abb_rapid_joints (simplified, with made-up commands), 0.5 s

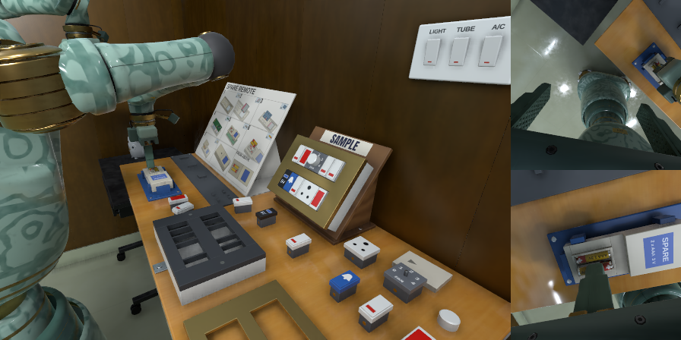R joints 112 17 -109 111 118 -85 147, 422 -32 54, 0 0 -100, -50 -87 0, 0. L joints 146 40 -106 118 158 -106 106, 400 153 278, 0 0 -100, 0 -100 0, 110. Torso joints 234. Base. Camera -83 -686 350, 80 46 -38, 50 -87 0
T_ROB_R: MoveAbsJ [112.2,16.8,-109.2,111.0,117.5,-85.3,146.8], v10, fine, tool0;
T_ROB_R: g_MoveTo 0.0;
T_ROB_L: MoveAbsJ [146.3,40.0,-105.8,118.1,158.4,-105.8,106.0], v10, fine, tool0;
T_ROB_L: g_MoveTo 110.0;
Set_torso [233.6];
Set_base [0.0,0.0,0.0];

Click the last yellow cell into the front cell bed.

T_ROB_R: MoveAbsJ [110.7,16.6,-109.9,110.5,115.6,-84.5,146.7], v20, fine, tool0;
T_ROB_L: MoveAbsJ [146.2,40.0,-105.8,118.0,158.4,-105.8,105.9], v10, fine, tool0;
Set_base [0.0,-0.1,0.0];
